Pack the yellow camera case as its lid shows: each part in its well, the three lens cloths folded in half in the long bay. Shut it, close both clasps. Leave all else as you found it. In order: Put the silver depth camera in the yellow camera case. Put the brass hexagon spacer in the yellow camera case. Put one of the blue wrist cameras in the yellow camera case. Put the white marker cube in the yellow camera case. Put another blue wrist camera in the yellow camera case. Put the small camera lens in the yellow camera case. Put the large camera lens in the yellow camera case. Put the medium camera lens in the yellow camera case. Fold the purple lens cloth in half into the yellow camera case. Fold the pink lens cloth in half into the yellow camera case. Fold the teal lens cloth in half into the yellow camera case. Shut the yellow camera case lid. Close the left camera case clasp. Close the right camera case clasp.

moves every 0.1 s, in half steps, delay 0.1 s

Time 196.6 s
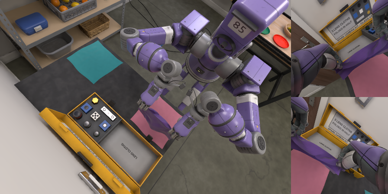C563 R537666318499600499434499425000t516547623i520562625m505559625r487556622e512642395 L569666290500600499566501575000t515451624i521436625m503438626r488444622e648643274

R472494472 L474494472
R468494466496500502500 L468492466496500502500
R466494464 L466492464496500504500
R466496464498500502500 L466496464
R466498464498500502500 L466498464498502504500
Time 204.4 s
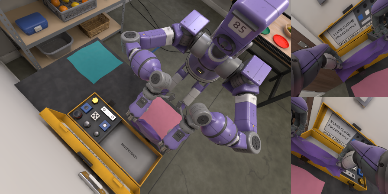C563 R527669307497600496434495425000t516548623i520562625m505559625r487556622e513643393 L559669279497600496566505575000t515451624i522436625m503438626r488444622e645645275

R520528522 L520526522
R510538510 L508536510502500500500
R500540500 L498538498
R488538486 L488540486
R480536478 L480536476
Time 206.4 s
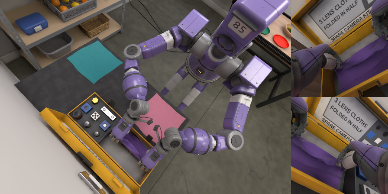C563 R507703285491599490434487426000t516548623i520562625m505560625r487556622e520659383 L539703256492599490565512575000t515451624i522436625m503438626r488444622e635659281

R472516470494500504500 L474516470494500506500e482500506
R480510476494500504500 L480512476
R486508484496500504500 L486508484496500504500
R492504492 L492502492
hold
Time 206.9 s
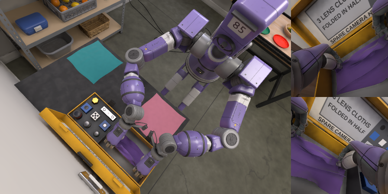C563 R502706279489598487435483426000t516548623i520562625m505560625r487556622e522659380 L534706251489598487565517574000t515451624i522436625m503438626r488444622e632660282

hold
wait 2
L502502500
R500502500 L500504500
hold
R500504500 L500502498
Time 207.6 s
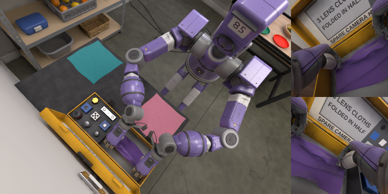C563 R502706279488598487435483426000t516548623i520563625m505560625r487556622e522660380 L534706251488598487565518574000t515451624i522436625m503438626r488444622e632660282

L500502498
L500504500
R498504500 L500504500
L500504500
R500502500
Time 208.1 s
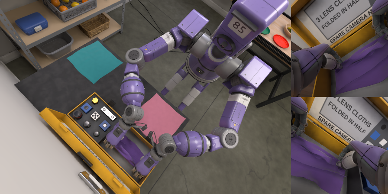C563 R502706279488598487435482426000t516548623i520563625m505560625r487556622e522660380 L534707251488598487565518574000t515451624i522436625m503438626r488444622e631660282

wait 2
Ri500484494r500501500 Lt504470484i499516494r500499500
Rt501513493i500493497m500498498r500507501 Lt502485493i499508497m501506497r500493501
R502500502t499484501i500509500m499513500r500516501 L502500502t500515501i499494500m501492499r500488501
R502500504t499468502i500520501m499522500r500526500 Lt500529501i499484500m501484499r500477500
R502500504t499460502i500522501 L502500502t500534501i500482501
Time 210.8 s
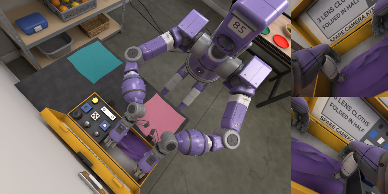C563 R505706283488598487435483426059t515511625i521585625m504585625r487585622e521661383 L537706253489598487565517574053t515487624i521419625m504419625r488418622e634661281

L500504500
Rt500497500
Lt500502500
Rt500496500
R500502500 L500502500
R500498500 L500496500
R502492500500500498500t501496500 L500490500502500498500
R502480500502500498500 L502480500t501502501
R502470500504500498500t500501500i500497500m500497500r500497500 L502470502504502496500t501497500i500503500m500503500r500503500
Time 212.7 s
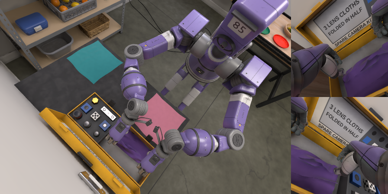C563 R507693284495600495434493425025t515528624i521567625m504569625r487571622e520654380 L539693256495600495566507575020t516468623i521434624m504432625r488429622e633654280

Rt500499501i500500501m500498501r500497500 Lt499501501i500501500m500502500r500503500
R502502502502500498500t500507501i500492501m500492501r500492500 L502502502502500498500t500492501i500509500m500505500r500509500
R504504504506500496500t500502500i500499500m500499500r500495500 L504504504504500496500t500491500i500510500m500505500r500511500
R504506506508500492500t501514496i500493498m500496498r500493500 L506506508508500492500t500496500i500504500m500505500r500506500
R506510508510500490500t500503500i500495500m500495500r500497500 L508508512512500490500t500497500i500503500m500505500r500504500
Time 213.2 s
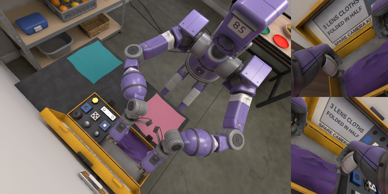C563 R507694285498600497434496425021t515529624i521565625m504565625r487565622e520653380 L539694256498600497566504575016t515468624i521439625m504435625r488438622e632654280

R508512510514500488500i500497501m500496501r500496500 L508510514514500488500t500501500i500501500m500501500r500501500
R510512510514500488500t499498502i500498501m500496501 L510512514514500488500t501492498i500505499m500501499e488490502
R510510510514500488500t500505499i500496499m500498499 L512512512514500486500t500498500i500501500m500502500
R508512510516500486500t502517494i499489496m500494497 L510514514516500486500t500494498i500503499m500503499
R508514508516500486500t500501500i500499500m500499500 L510516514516500486500t501488496i500506498m500505499
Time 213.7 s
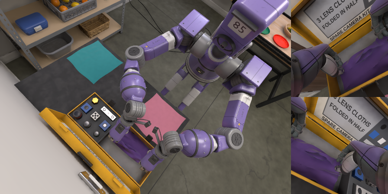C563 R510697288509599510434513426008t515536624i521558625m504559625r487560622e522653376 L543697260509599510566487574009t516464624i521442625m504439625r488440622e629652281

R508518508514500488500t500495502i500503501m500501501 L510518514514500488500t500501500i500499500m500499500
R508524508512500490500t499492503e506496488 L510524510512500490500t500497500i500501500m500501500
R506532508510500490500 L508532510510500490500t499508503i500496502m500499501
R502528504508500494500 L504530506508500492500
R502524504506500496500 L502524504506500494500
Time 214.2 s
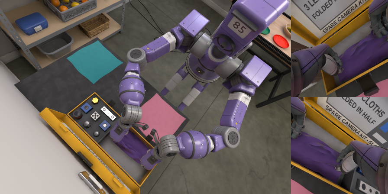C563 R512703290519596521436529428010t515535625i521559625m504559625r487560622e524653373 L545703264519596521564471572005t515462624i521442625m504441625r488440622e626654283

R502512502502500498500 L502512502i500499500
hold
hold
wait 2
R500502500 L500502500
hold
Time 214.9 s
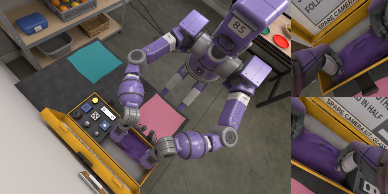C563 R512705291520595523437530429010t515535625i521559625m504559625r487560622e524654373 L546705265521595523563469571010t515465625i521441625m504441625r488440622e626655283

R500504500 L502502500
L502502500
R502502500 L500504500
R502502500 L500504502
R500504502
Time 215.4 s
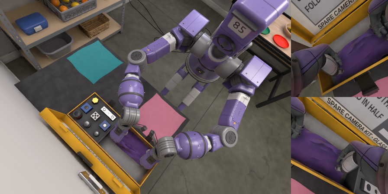C563 R513706291520595523437530429010t515535625i521559625m504559625r487560622e524654373 L546706265521595523563469571010t515465625i521441625m504441625r488440622e626655283

L502502500
R500502502 L500504500
R502502500
hold
hold
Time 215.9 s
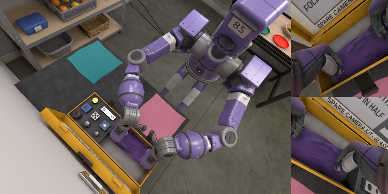C563 R513707291520595523437530429010t515535625i521559625m504559625r487560622e524654373 L546707265521595523563469571010t515465625i521441625m504441625r488440622e626655283

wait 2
R500502500 L502502500
R500504500 L502504500
Lm500499500
R498504498i501501500 L498504500
R494504494 L496504496
R490504490i501502501 L492504492
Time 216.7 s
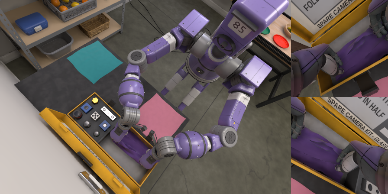C563 R513707291520595523437530429009t515534625i521558625m504558625r487560622e525654372 L546707265520595523563469571009t515465625i521442625m504441625r488440622e626656283

R488504488 L492504490m500499501
R488504488 L492504490i501497501
R490506488i500504502m500502501 L492504490
R488506488 L490506490i501496501
R488506488i500506502m500503501 L490506490i500495501
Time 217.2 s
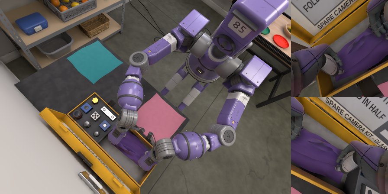C563 R510707288520595523437530429008t515534625i521556625m504558625r487560622e527653368 L544707262521595523563469571008t515465625i521443625m504442625r488440622e623655285

R488508488i500507501 L492504490m500497502
R488508488i500508501 L492504490i500494502
R488508486 L490506490i500494502m500496502
R486508488i500508502m500504501 L490506490m500496501
R490508490i501508502 L492506490i500494502
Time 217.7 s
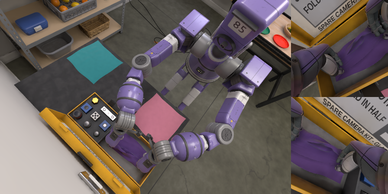C563 R507707285520595523437530429009t515534625i521557624m504558625r487560622e531652364 L542707260521595523563469571009t515465625i521442625m504442625r488440622e620654286

Ri501509503 Lm500496501
Rm500504502 Li500493502
hold
Ri501509502 L500508498
R500508500500500500500t500494500i500515502m500509502r500505500 L502508500498500502500t500505500i501488501m500492501r500495500
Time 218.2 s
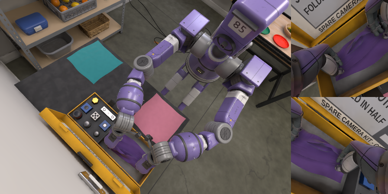C563 R506707284520595522437530429010t515534625i521558625m504560625r487560622e531651363 L541707259520595523563469571010t515465625i521442625m504440625r488440622e619654286

R502506504498500502500t500489500i500523501m500516501r500509500 L504506502496500504500t500506500i501485501m499490501r500494500
R504506506494500504500t500487500i500527500m500520500r500513500 L506506504494500506500i501485501m499489501
R502508508492500506500i500524499m500518500 L506506504492500506500i501487501
R504510508494502508500i500519499m500512500 L504508504492498506500
R504510508494502508500 L504508502492498506500i500493501
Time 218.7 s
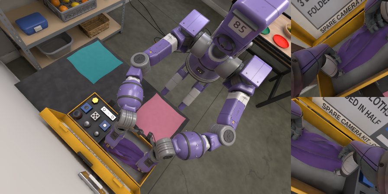C563 R507706285515598517435522427045t515521625i521581624m504580625r487574622e527654369 L542706261515598517565478573026t515471625i521430625m504431626r488434622e625656284

R504510506494500506500i500507500m500503500 L504508502492500506500i500495501m500498500
R504508508494500506500i501502501m500500501 L502510500492500506500i500497501m500499500
R504508508494500506500i501499501m500497501 L502508500492500506500i500498501m500501500
R504508508492500506500i501496501m500495501 L502508500492500506500i500499501m500502500
R506508506492500506500i500494501m500494500 L502508500492500508500i500500501m501502500
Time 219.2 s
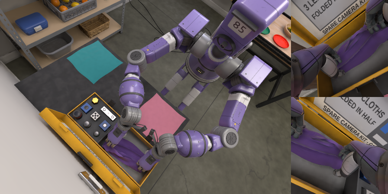C563 R508707286508599509434512426047t515520625i521584625m504580626r487574622e523656376 L542707261508599509566488574026t515471625i521431626m504431625r488434622e630658282

R504508506494500506500i500493501m500494500 L504508502492500508500i500500501m501503500
R502506504494500506500i500493500m500495500 L504508502492500508500i500500501
R502508504492500506500i500494500m499496500 L502508502492500506500i500501500m500502500
R502508502492500506500i500495500m499497500 L502508502492500506500
R502506502494500506500i500496500 L504508502492500508500i500501500
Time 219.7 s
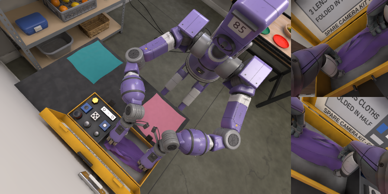C563 R509707287502600502434503425039t515520625i521575626m504573625r487574622e522658379 L542707261501600501566498575024t515471625i521432626m504434625r488434622e634660281

R502508502494500506500 L504508502492500508500i500502500
R502508502492500506500 L502508500492500508500i500502499
R500508502494500504500 L502508500494500506500i500502499
Rm501500500 L502508500496500502500t500501500
Ri500501500m501501500
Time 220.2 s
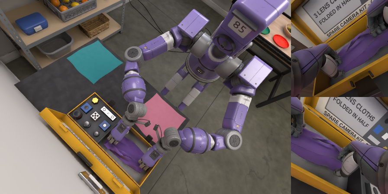C563 R509708287497600496434495425036t515521624i521572626m503572626r487574622e521660383 L543707261494600495566508574021t515470624i521434625m504434625r488434622e637662281

hold
Rt501498500m500501500 Lt499503501
Lt499504501
Lt499505501
Rt501497501 Lt499506501
hold
Rt501496501 Lt499506501
Lt499506501
R502508500 Lt499507501
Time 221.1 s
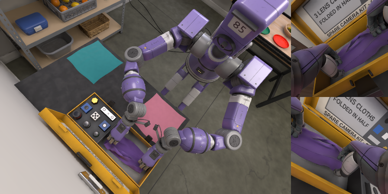C563 R509708287497600496434495425036t515522624i521573626m504573625r487574622e521660383 L542707261495600494566508574021t515470624i521434625m504434625r488434622e637662281

Rt501495501
hold
hold
Rt501495500
Rt501495500
Lt499505502
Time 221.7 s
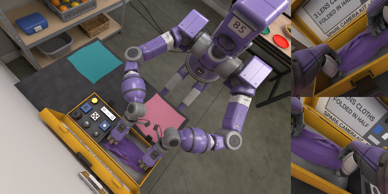C563 R509708287497600496434495425038t515521624i521573626m504573626r487574622e521660383 L542707261495600494566508574023t515472624i521434625m504434625r488434622e637662281

hold
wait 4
Lt499505500
hold
hold
hold
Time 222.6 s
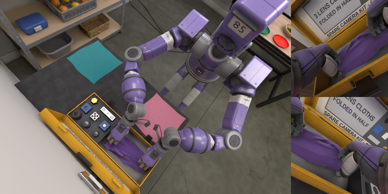C563 R509708287497600496434495425039t515520624i521573626m504573626r487574622e521660383 L542707261495600494566508574023t515472624i521434625m504434625r488434622e637662281

hold
hold
hold
Rt500497501 Lt500504500
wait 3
Lt499503501
hold
Lt499503502
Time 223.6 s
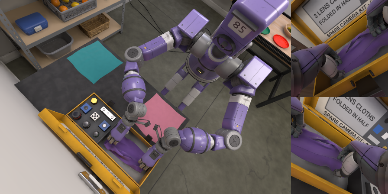C563 R509708287497600496434495425038t515520625i521573626m504573626r487574622e521660383 L542707261495600494566508574023t515472624i521434625m504434625r488434622e637662281

hold
hold
Rt501497501
hold
hold
Rt501496500
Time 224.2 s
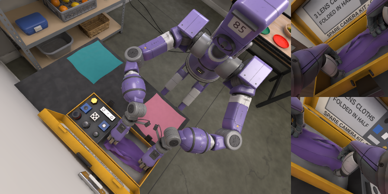C563 R509707287497600496434495425037t515521625i521573626m504573626r487574622e521660383 L542707261495600494566508574022t515471625i521434625m504434625r488434622e637662281

Lt498504500
hold
Lt498505500
Rt502495500
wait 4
Rt500497501
hold
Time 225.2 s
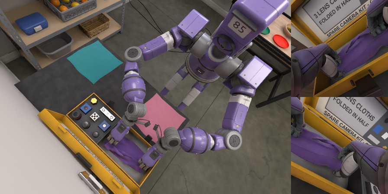C563 R509708287497600496434495425039t516519624i521573626m504573626r487574622e521660383 L542707261495600494566508574023t515472624i521434625m504434625r488434622e637662281

hold
Lt499504501
hold
hold
hold
Rt499497501
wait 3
Rt500497500
hold
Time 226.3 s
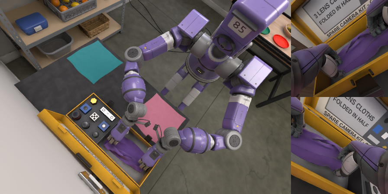C563 R509708287497600496434495425038t515521625i521573626m504573626r487574622e521660383 L542707261495600494566508574022t515472624i521434625m504434625r488434622e637662281

hold
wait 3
Lt499505502
hold
Rt500496500
Lt499505501
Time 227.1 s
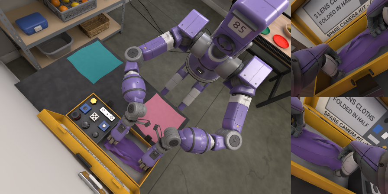C563 R509708287497600496434495425038t515521624i521573626m504573626r487574622e521660383 L542707261495600494566508574022t515471625i521434625m504434625r488434622e637662281

hold
Lt499505500
R500506502 L502508498
R500500502 L502504498
R498498498 L500500496
R494496492 L496498492
R492498492t500501500 L492500492
R494504494t500503500 L494504494
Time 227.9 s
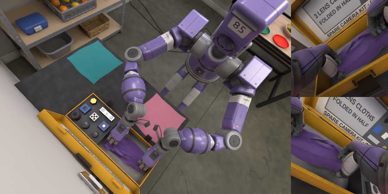C563 R508707286497600496434495425041t515517624i521573626m504573626r487574622e521660382 L542707260495600494566508575027t515476625i521434625m504434625r488434622e637662281

R496506496 L496506496t499499499
R500506498 L498508498t500498499
Rt500502500 Lt500497499
R500508500 Lr500502500
Rt501502500 Lt501493499i500503499m500502499r500506500
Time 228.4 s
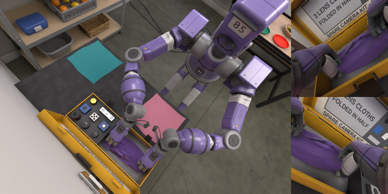C563 R508707285497600496434495425039t514519624i521573626m504573626r487574622e521660381 L541707260495600494566508575025t514474624i521434625m504434625r488434622e636662281

Lt502488498i500506499m500503499
Rt501503500 Lt502485497i500508498m500504499
Lt500503501i500498501m500499501r500496500
L500504500i500495501
R500500500 L500500500t499510502r500495500
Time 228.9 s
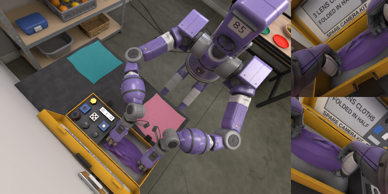C563 R508707285497600496434496425038t515521624i521573626m504573626r487574622e521660381 L541708260495600494566508574015t515466623i521437625m504436625r487436622e636662281

Lt500508502
Rt501501500 Lt500508502
Rt500499500 L500504500
Lt500506501
Rt500498500
R498500498
R496498496
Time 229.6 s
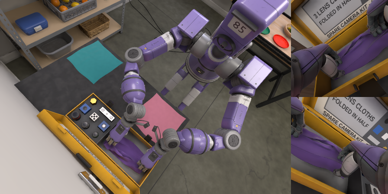C563 R508707285497600496434495425038t515521624i521573626m504573626r487574622e521660381 L541707259495600494566508575022t515472624i521435625m504435626r487434622e636662281

R496498494 Lt501504501
R496500494
R496502496
hold
hold
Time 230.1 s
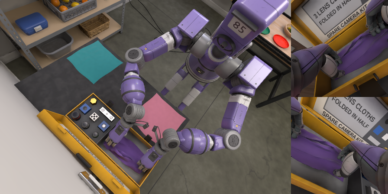C563 R507707284497600496434495425038t515520624i521573626m504573626r487574622e522660380 L541707259495600494566508575023t515472625i521435625m504435626r487434622e636662281

hold
R500504500502500498500 L502508500502500498500t501503500
R502510500504498496500 L502510500506498494500
R502512500 L502512500506498494500
R500514500 L502510500504498496500
hold
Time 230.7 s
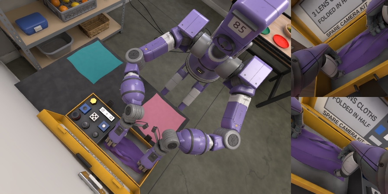C563 R507708284499600498434497425038t515521624i521573626m504573625r487574622e522660380 L541708259498600497566504575022t515472624i521435625m504435626r487434622e635661281

L500510500t501505501i500499500m499498500r500499500
R500512500t501493501i500507500m500507500r500506500 Lt500511501i500492500m499491500r500493500
R498512498t501490500i500510499m500510499r500507500 L498512498t501519501i500484500m499484500r500490500
R498512496502500500500t501488500i500510499m500510499 L498512496t501527500i500478499m500479499r500489500
R496512496t501488500m500505500 L498512496t501531498i500481499m500476498r500487500
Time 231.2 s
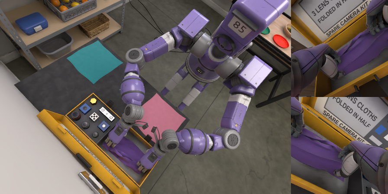C563 R507708284499600498434498425048t515518624i521580625m504580625r487580622e522660379 L541708259498600497565503576040t515479624i521424625m503424625r487426622e634661282

R496510496t501490500i499500500m500500501 L498512496502500498500t501527497i500492500m501489499r500488500
R496510496i500498501m500498501 L496512496t501519497i500499501m500498501
Rt501494501i500497501 L496508496t500504500i500505501m500501501r500498499
R498512498t500500501i500499500r500498500 L496508496t500480502i500511500m500503501r500503499
Rt500508500i500497500m500499500r500496500 L496510494t500463501i500516499m501506500
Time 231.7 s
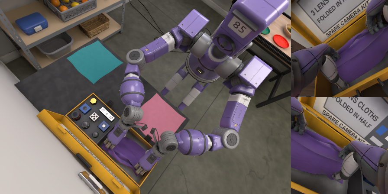C563 R506708283499600499434498425057t515509624i521581626m504580625r487581622e523659378 L540708258498600498565503576079t516506623i521413626m504411624r487414622e633661282

Rt501514499i500495499 L496510494t501459497i500519498m501508500r500502500
R498510500t501519498i500492499m500497499 L496512492t501470496i500514498m500509499r500505500
Rt501515498m500496499r500497500 L494512492t501485497i500509499m500510500r500510500
R498512500t500507500m500496500r500496500 L494508494t500499500i500506500m500509500r500515500
Rt500500501m500496501r500494500 L496508496502500498500t499506502i500502501r500512500
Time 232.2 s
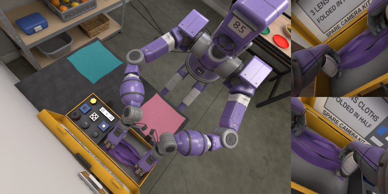C563 R506708283499600499434498425035t516526623i521574625m504577624r487576622e523659378 L539708256498600498566503576021t517465621i521435623m504424624r487423621e631661282

Rt500497501m500498501 L498510496t499506502m500505501r500509500
Ri500499501m500498501r500496500 L496510494t499506501r500505500
Rr500497500 Lt499504501r500504500
Rt500496501 L498512496t499503501i500498501m500501501r500503500
Rt500497501m500498500r500498500 Lt499503501
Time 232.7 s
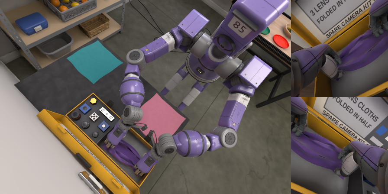C563 R506708283499600498434498425033t515526623i521572625m504574625r487569622e523659378 L538708255499600498566502575023t516472623i521437624m504431624r487436621e630660283

hold
Lm500500501r500501500
hold
Rr500499500 Lt499503501
R500508500t500497501 L502510500r500501500
R500502500 L502504500i500499501
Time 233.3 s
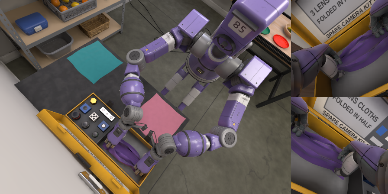C563 R506708283499600498434498425032t515526623i521572625m504573625r487567622e523659378 L538708255499600499566502575024t516473624i521437624m504432625r487438621e630660283

R500498500 L502500498
Rm500499500 L502500498r500501500
Rt500499500i500499500 Lt500499500m500501500
Lt500499500
Li500501500r500501500
hold
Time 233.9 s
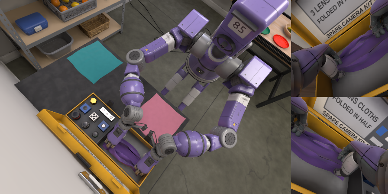C563 R506708283499600499434498425034t515523624i521571625m504572625r487567622e523659378 L538708255499600499566501575025t515474624i521437625m504432625r487440621e630660283

hold
R500498500 L500496500
R500496502 L500486500
R502492502 L500474500t500501500i500498500m500499500r500497501
R502490504 L500466500t500504500i500493500m500496500r500491501
R504492506 L504460502t500506500i500490500m500494500r500487500
R504496508t500495500i500505500m500504500r500510500 L510460504498500502500i500491500m500494500r500489500
